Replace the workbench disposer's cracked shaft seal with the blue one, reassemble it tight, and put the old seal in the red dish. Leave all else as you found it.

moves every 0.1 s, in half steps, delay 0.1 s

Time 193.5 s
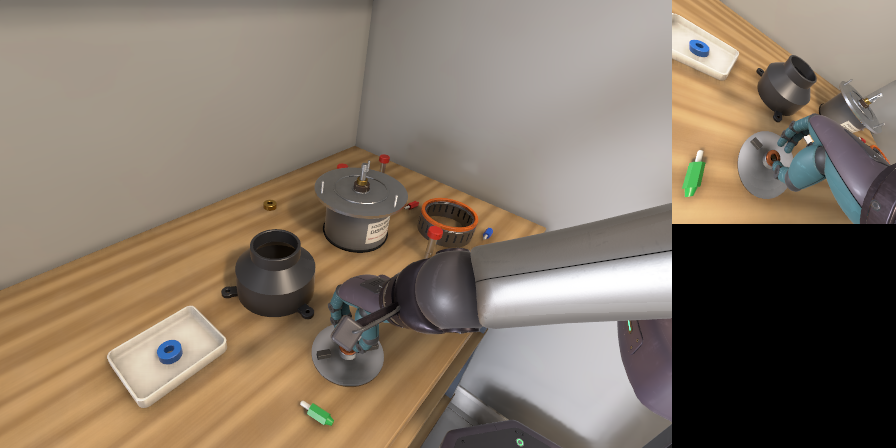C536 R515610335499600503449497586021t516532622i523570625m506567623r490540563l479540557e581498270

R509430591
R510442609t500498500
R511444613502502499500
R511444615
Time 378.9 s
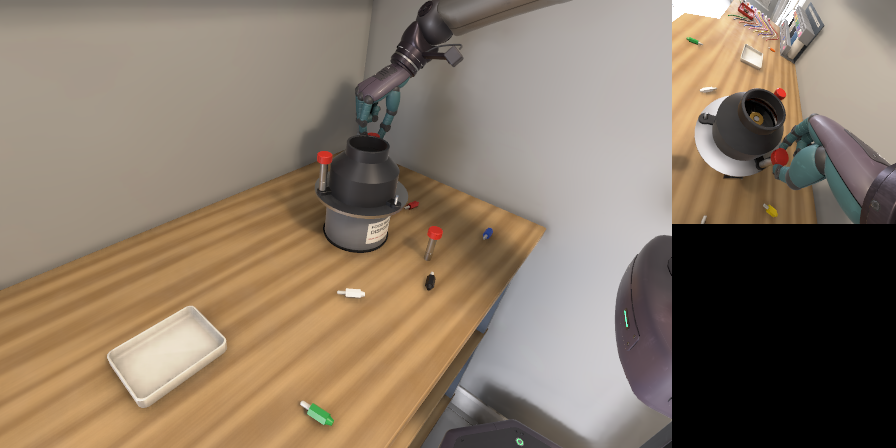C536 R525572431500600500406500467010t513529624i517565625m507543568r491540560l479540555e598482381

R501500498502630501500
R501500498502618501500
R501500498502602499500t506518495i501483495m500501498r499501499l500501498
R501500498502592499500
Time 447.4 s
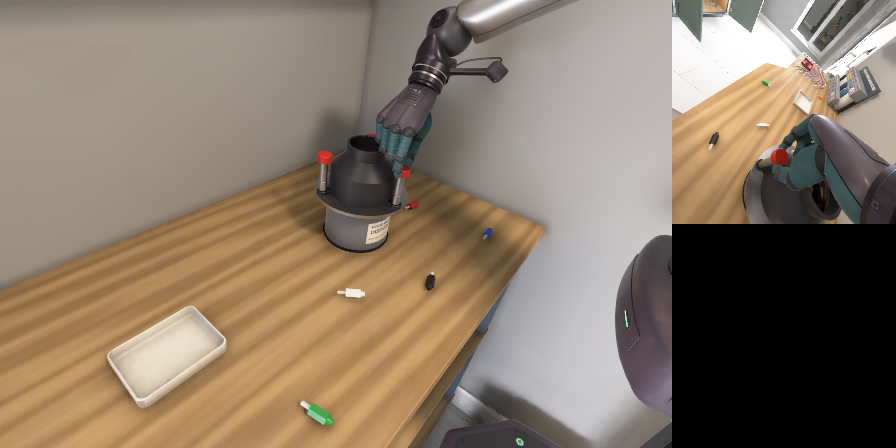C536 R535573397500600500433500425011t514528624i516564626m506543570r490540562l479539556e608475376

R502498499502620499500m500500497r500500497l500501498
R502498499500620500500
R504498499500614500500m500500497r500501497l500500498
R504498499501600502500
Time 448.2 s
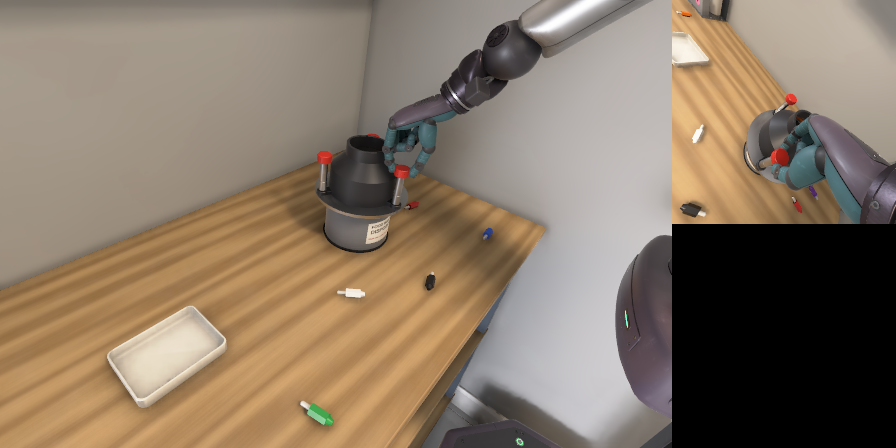C536 R535573397500600500409500542010t515528624i515564626m506544564r490541557l478541552e612461348

R502498499500544500500e463500444
R501498498500542500500
R501498498500542500500e455506437
R501498498501544498500e447510429
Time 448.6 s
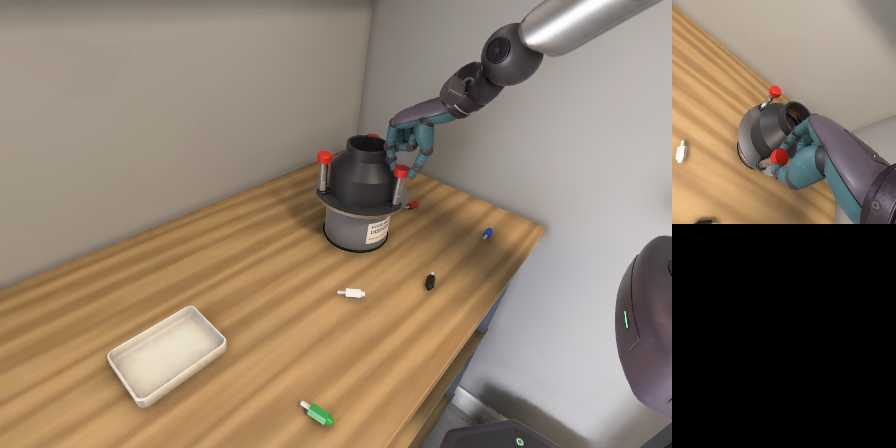C536 R535573397499600499425500567011t515528624i515564626m506544563r490542556l478542551e606461338

R501498498501548498500
R502498499501550498500e441520422
R502498499501552498500
R502498499501556498500
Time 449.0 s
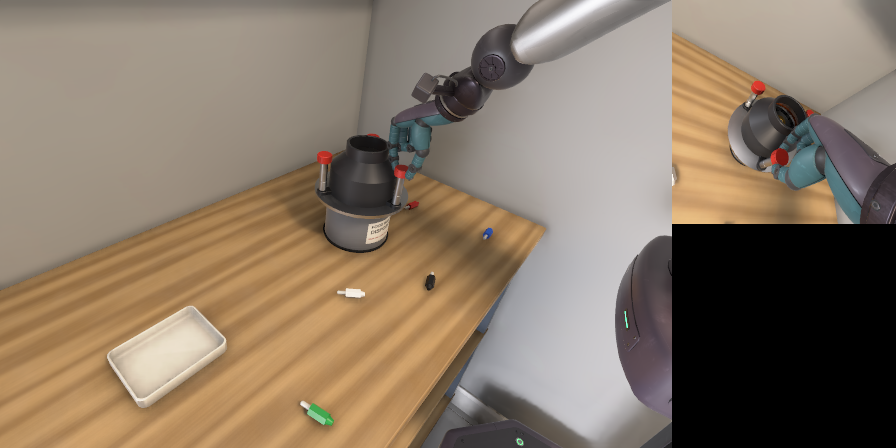C536 R535573397499600499449500586011t515528624i515564626m506544563r490542556l478542551e597463325

R502498499501576498500
R502496499501600498500e396580393
R501496498501614498500
R501496498502614499500
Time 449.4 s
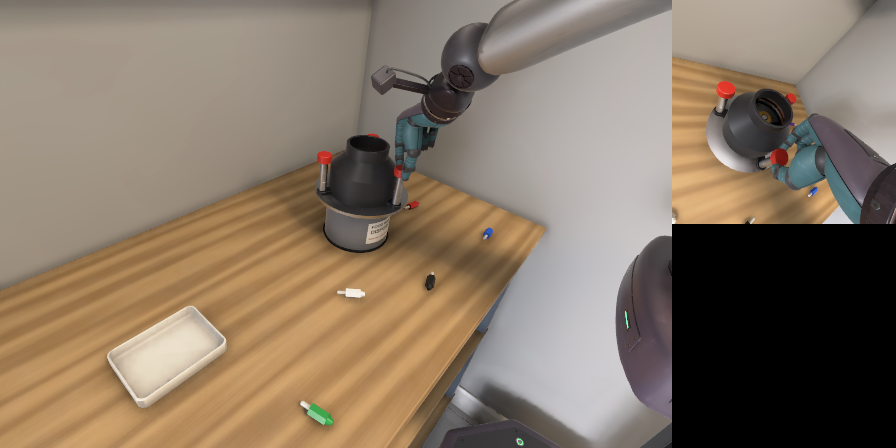C536 R535573397500600500497500600011t516528624i515564625m506544563r490542556l478542551e583472309

R501496498500592500500
R502496499500570500500
R502496499500554500500
R502496499500550500500
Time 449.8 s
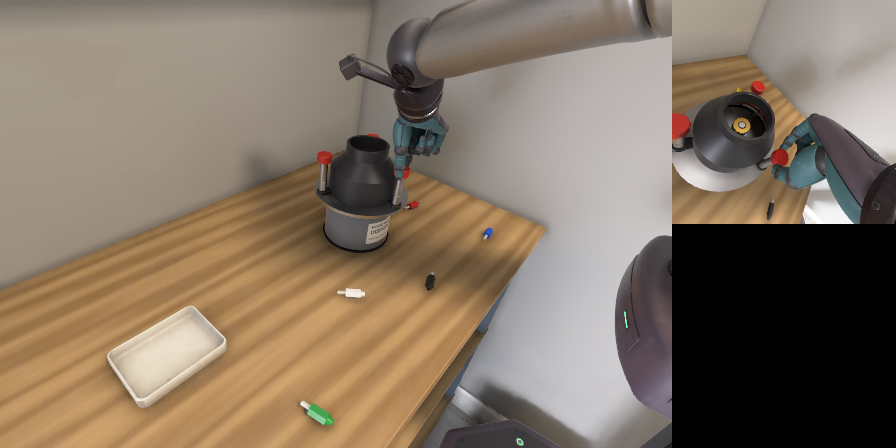C536 R535573397499600501549500587011t514528624i515564626m506544563r490542556l478542551e568486301

R502496499498548501500
R502496499498548501500
R502496499498548501500
R502498499498548499500
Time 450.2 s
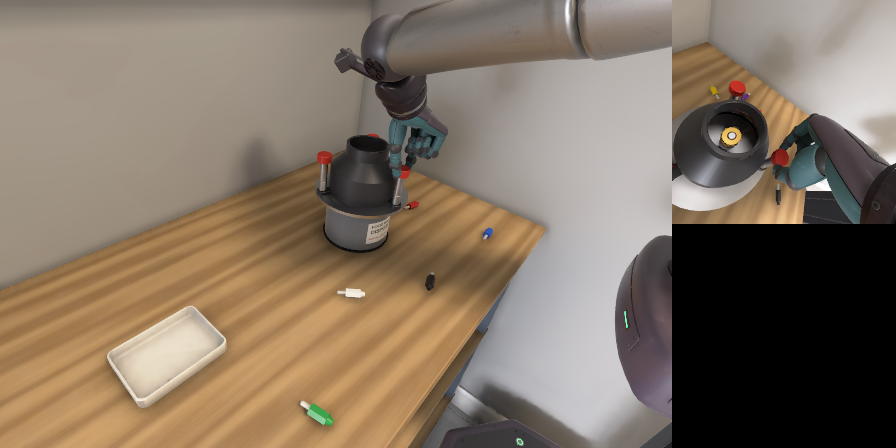C536 R535573397499600501573500568011t513529624i515564626m506544563r490542556l478542551e562493303

R502498499498548499500
R501498498498548501500
R503498497498548501500t509519494i503479493m500501499r499501499
R503496497498548501500
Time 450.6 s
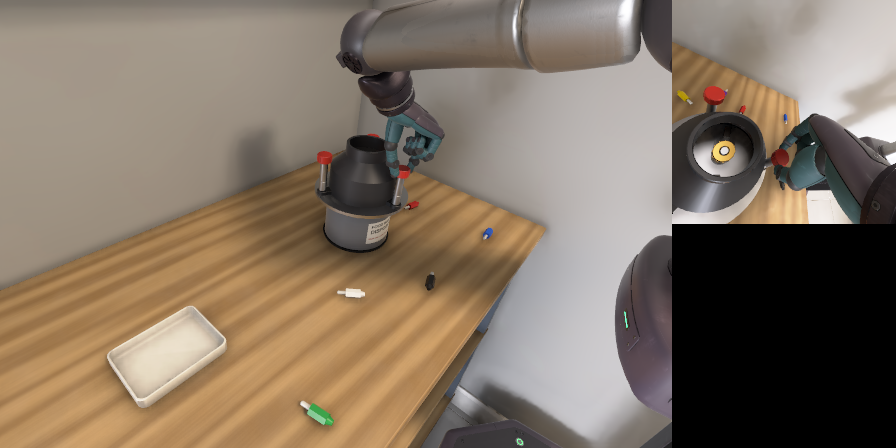C536 R535573397500600501590500544010t511529624i516564626m506544563r490542556l478542551e556498307

R502498499498548501500
R502498499498546501500t511520494
R500498500498532501500
hold
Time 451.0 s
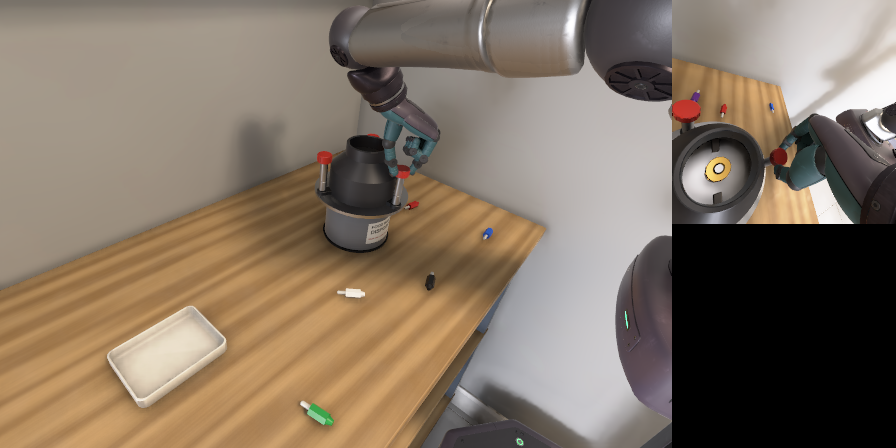C536 R535573396500600501599499517010t511529624i516564626m506545562r489543556l478542551e552502313

hold
hold
R501498504501498502500t509513496i501485495
Rt502504499i500495499
R501498504501494502500t500499500i500501500
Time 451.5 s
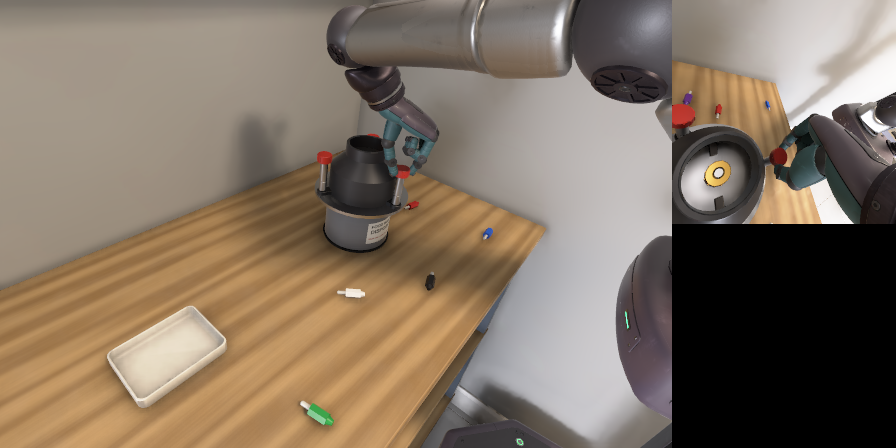C536 R535573396501600500599499514010t511530624i516564626m506545562r489543556l478542551e552503315

R501498504499486502500t500497500i500503500
R503498503498454501500t501494500i501505500m500500501r500500501
R505498503498420501500t503492500i500506499m500499505r500499502l500500503
R504498499500396500500t503495500m500498507r500498506l501498505e552448429
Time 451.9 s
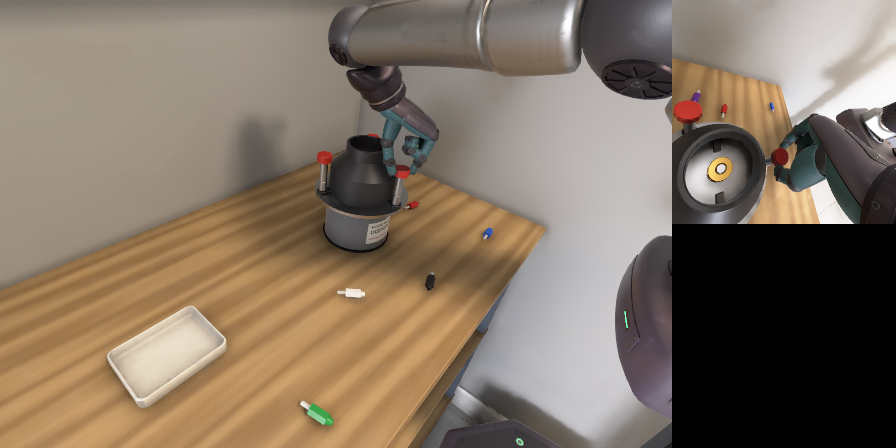C536 R535573397500600500597500524015t511527624i516568626m506545562r489543556l478542551e553501313

R504498499500394500500i499502499m500498507r500499504l501498506
R504498499502424499500t502500500i499499500m500499507r501497504l501499503
Rr501498503l500500502
Rr500499503l500500502
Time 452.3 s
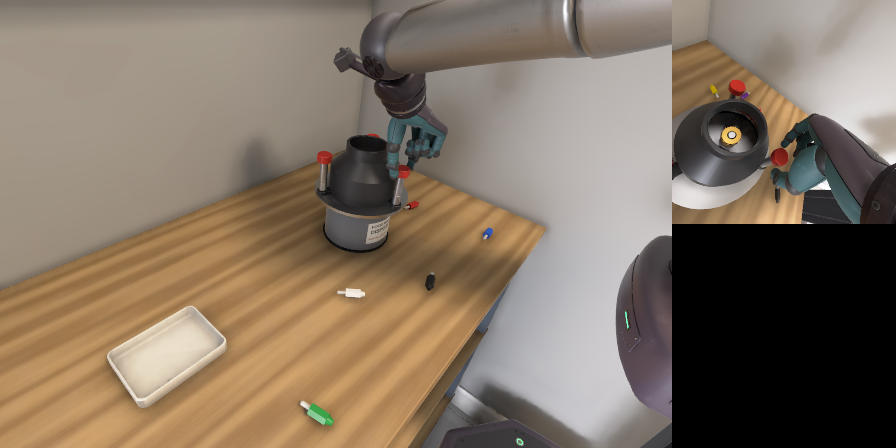C536 R535572397500600500567500574021t514522624i516572625m506543571r490541561l478540557e562492303

R501498502500498500500m500501502r500500502
R502498501r500500502
Rr500500502
Rt500505501i500494500r500501502l501499501
Rt500511500i500488500
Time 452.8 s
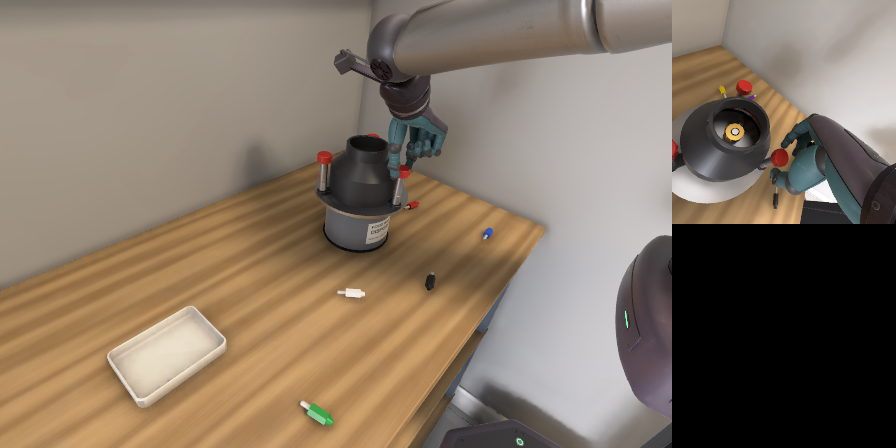C536 R535572397500600500563500577021t515522624i515572625m506544574r490539565l478540559e563491302

R504500501500502500500t500511500
R504500501500504500500t500503499i500497499
Rt501510497i502489496m500500498r500500498l500500498
R502500499500504500500t502519493i503481492m500500497r500500497
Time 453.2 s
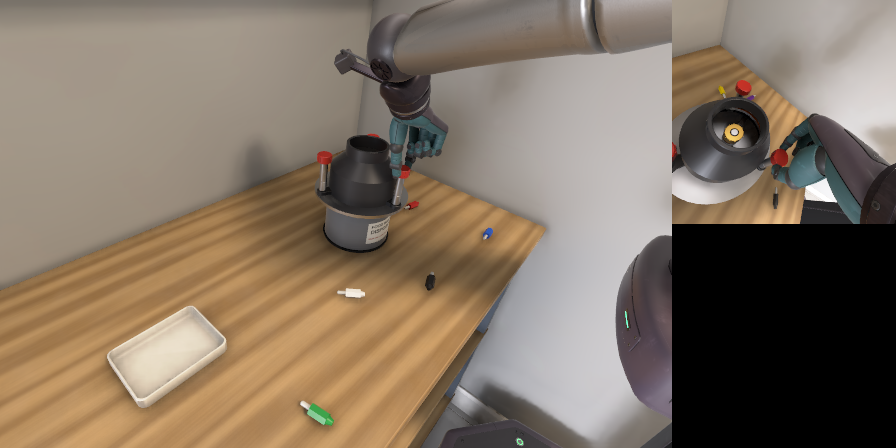C536 R535572397500600500564500577012t515528625i515565626m507544574r490540566l479539559e563491302

R502498499500506500500t503523492i504478491l501500497
R502498501500514500500t503523492i504477491m500500497r500500497
R504498501500522500500m500500497r500500497l501500498
R502498501501532502500m500500497l500500498
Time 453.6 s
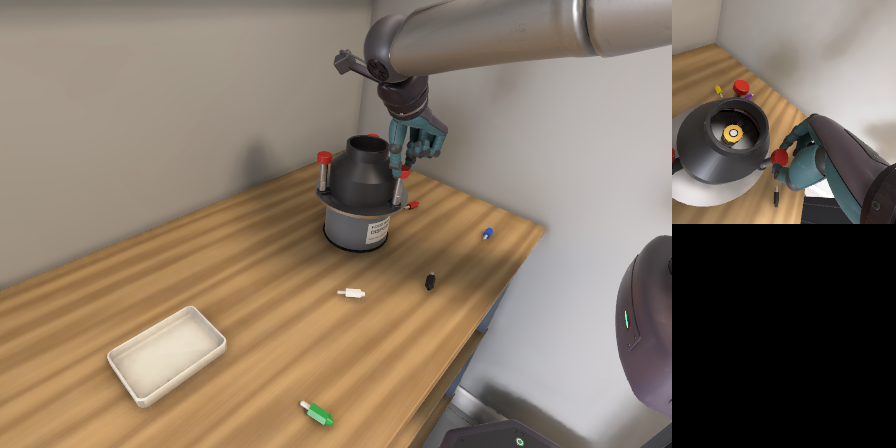C536 R535573397500600500567500574010t514529624i516564625m507544571r490540563l479539557e562492303

R502498501501540502500i503477492m500500497r500500497l500500498
R504498501500546500500
R504498499500548500500t507523493m500500497r500500497l500501498
R504498499498548501500
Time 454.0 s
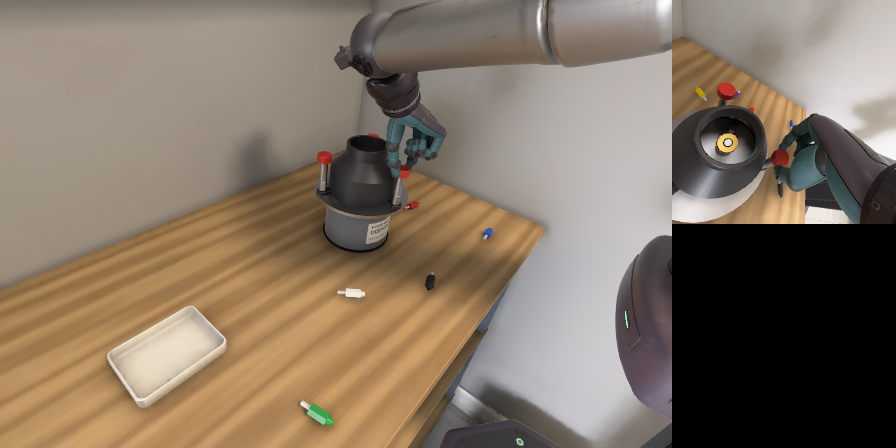C536 R535573397500600501582500557010t511529624i517564625m507544568r491540560l479539554e558496306

R504498499498550501500t510523492m500500497r499501498l500501498
R502498499498552501500
R502498499500552500500t512523492m500501497r500501499
R502498499500536500500t513523492r500501499l500501499
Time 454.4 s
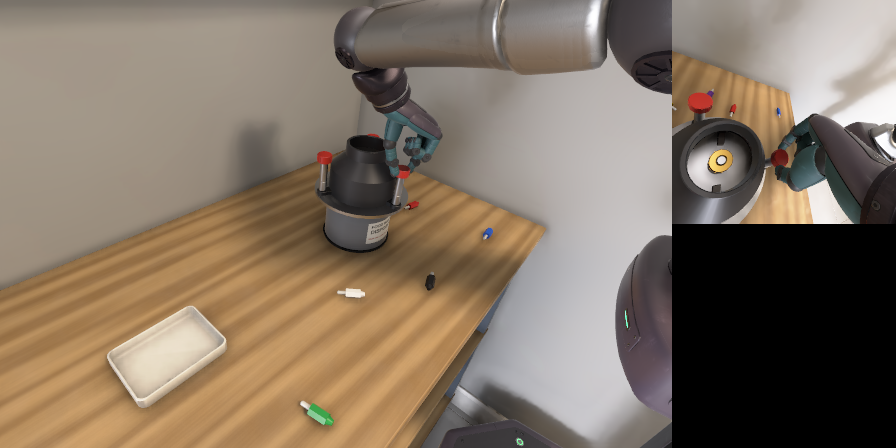C536 R535573397500600500596500530009t509529623i518563625m507544565r490540558l479540552e553501312

hold
R502498499499506502500t515523492r500501499
hold
Rt517523492r500501499
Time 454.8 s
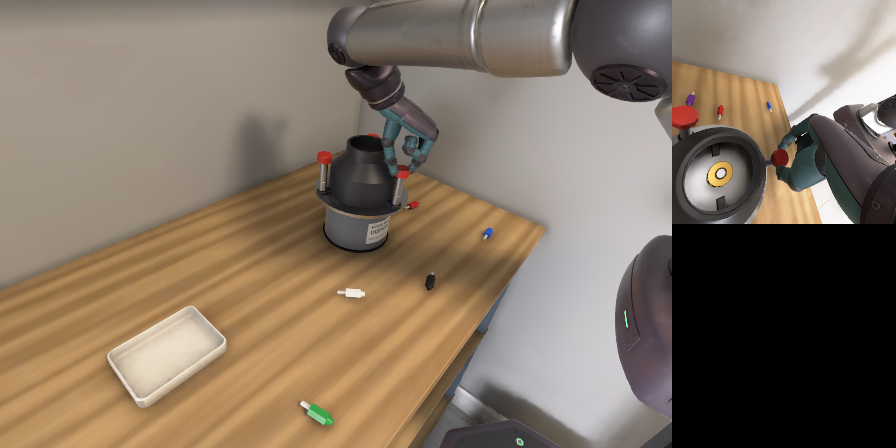C536 R535573397500600501599500514009t508530623i519563625m507545563r490541557l478541551e552503315

hold
Re508484514
Rt517523491r499501500e520462528
Re529446540
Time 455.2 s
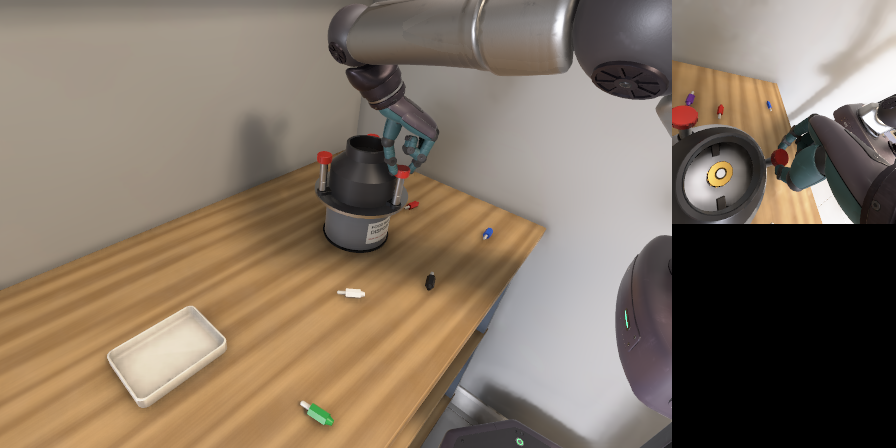C536 R535573397500600500599500514010t510530623i519564625m507545563r490542556l478541551e552502316

Re534444545
R504500499500502500500e533448549
Rt507522492e533454549
Rt496514496i501479491e533456549
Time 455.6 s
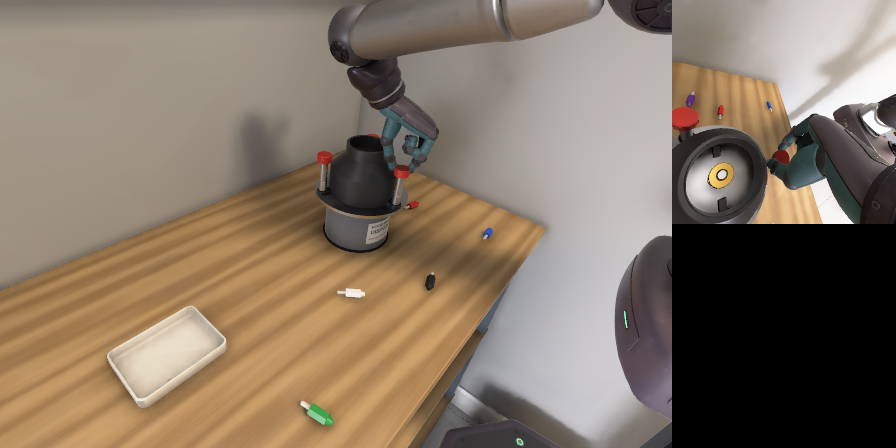C536 R536573398500600501599500514003t527535622i518562625m507545563r490543556l478541551e558493323

Rt489509498i502480492e535462549
R494498493t489503500i503481492e534466551
Rt490503500i504481492e534470551
Rt493501501i502482493e530476546
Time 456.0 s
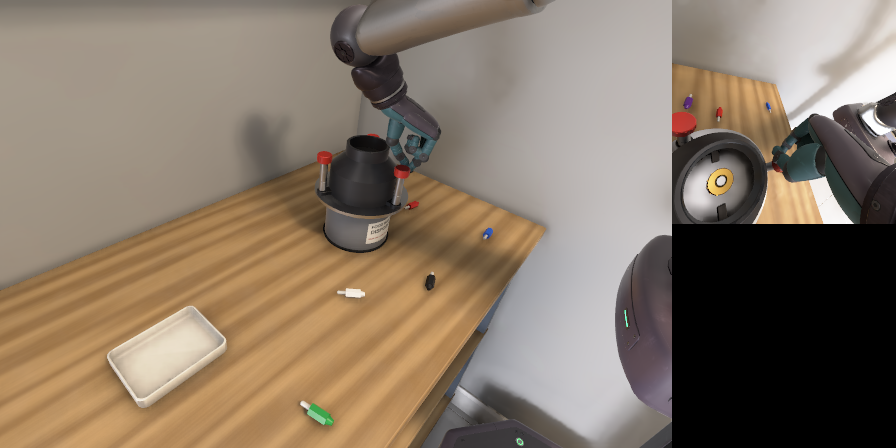C536 R537573398500600501599499513000t528550617i518557624m507545562r490543556l478541551e564485332

Rt491491504i498493497m500499504r500500502l500500501
Rt488475507i495510501m500499508r500498507l501498505
Rt488466506i496521501m500500508r500498508
Rt487463506i497523501m500499508l501498506
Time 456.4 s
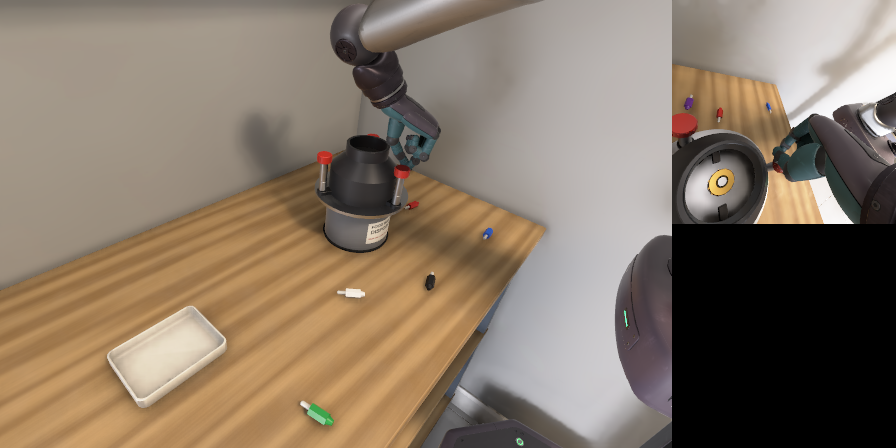C536 R536572399500600501599500512000t526549618i518557624m507544566r490542558l478541553e568482338

Rt485459505i498516501r500499504
Rt484464502i499505500r500500502
Rt496491500l500500502
R504492501t502505500l500500501
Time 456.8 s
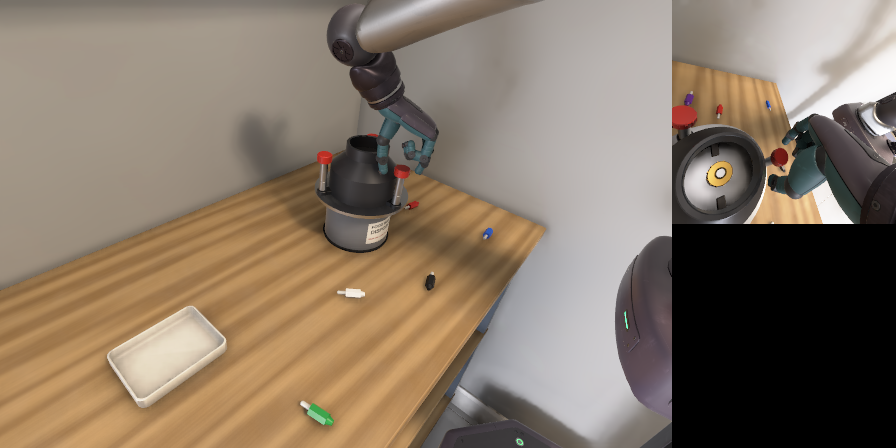C536 R535573397500600500599500513037t512509624i515579625m507543574r490540565l479539559e567482338

R504474501t504511501
R504450501
R504424501500498500500t501504500
R509412496500486500500
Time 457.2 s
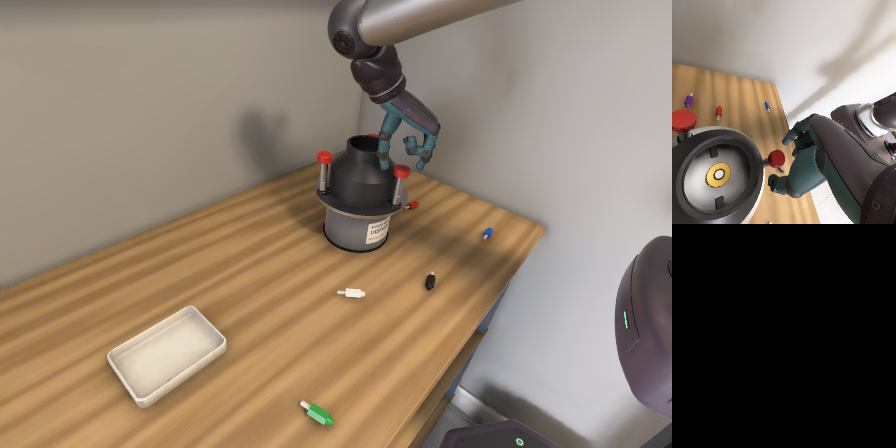C536 R535569397500600500599500513032t514514624i515578625m507543574r490540566l479539559e569481337

R527422485500456500500
R544442472500426500500
R556460463500404500500
R560472460500394500500e651424467
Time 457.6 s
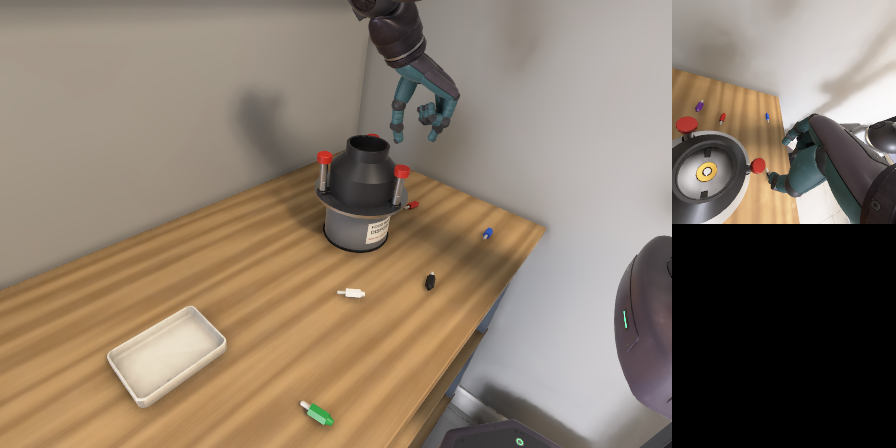C536 R539555395500600500594500535030t515516624i515578625m507543574r490540566l479539559e580472332

R560478460500392500500e665436482
R558480462500394500500
R556480463500398500500
R551482466502408499500
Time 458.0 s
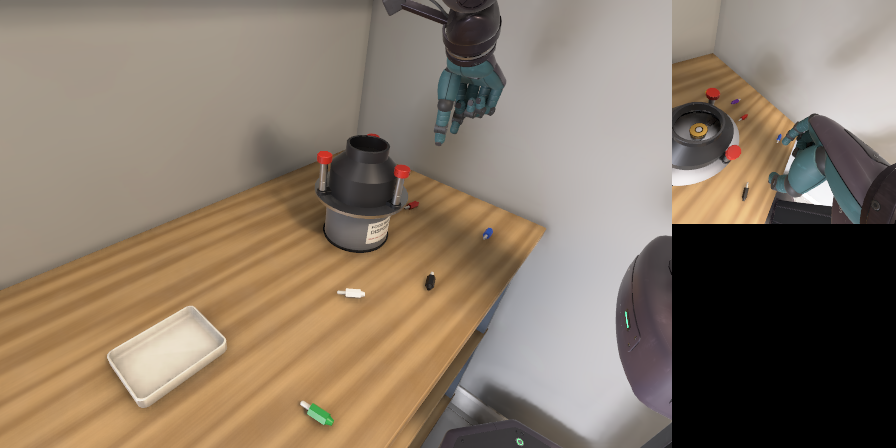C536 R549551388499600500552500585030t515516624i515578625m507543574r490540566l479539559e609460328

R542486472502426499500
R532490479500446500500
R518494489500470500500
R507498496
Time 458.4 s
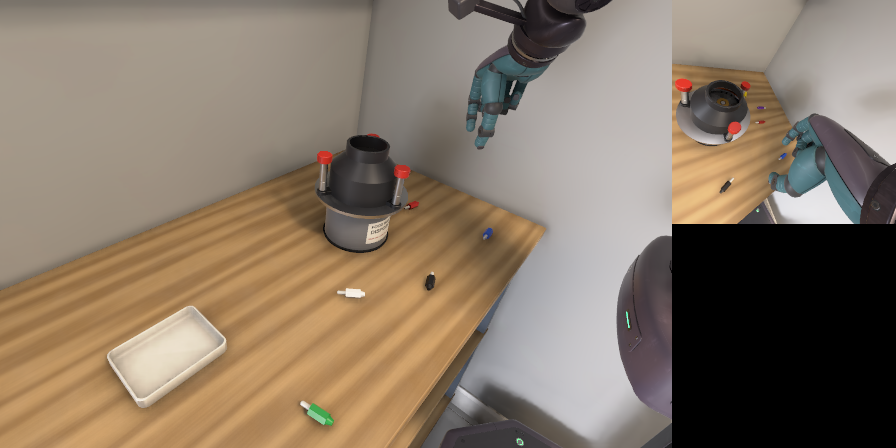C536 R557548382500600500505500600030t515516624i515578625m507543574r490540566l479539559e633458327

hold
hold
hold
hold
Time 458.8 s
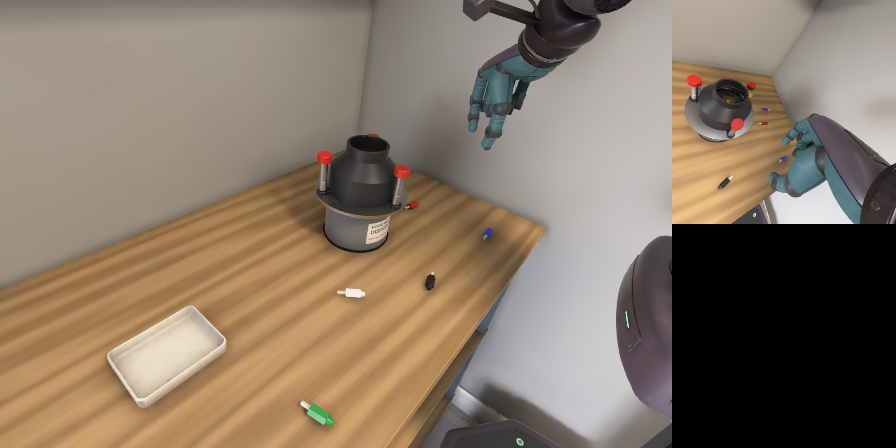C536 R558548382500600501499499600030t515516624i515578625m507543574r490540566l479539559e636458327

hold
hold
hold
hold
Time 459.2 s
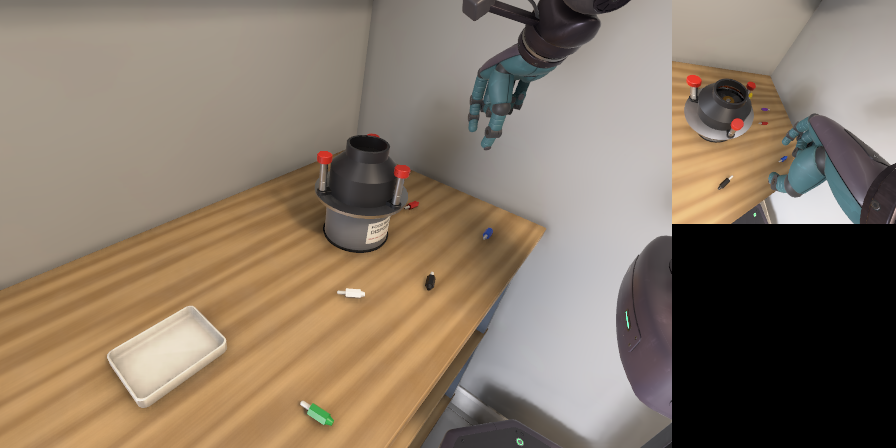C536 R558548382500600501500499600030t515516624i515578625m507543574r490540566l479539559e636458327

hold
hold
hold
hold
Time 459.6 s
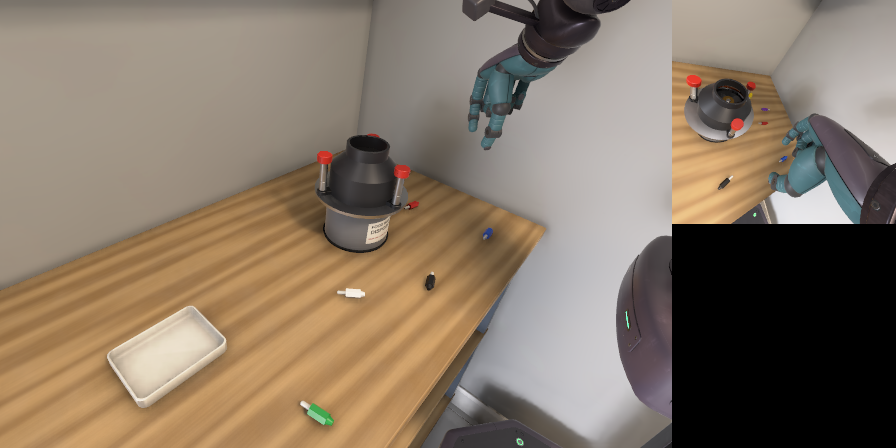C536 R558548382500600500500500600030t515516624i515578625m507543574r490540566l479539559e636458327

done
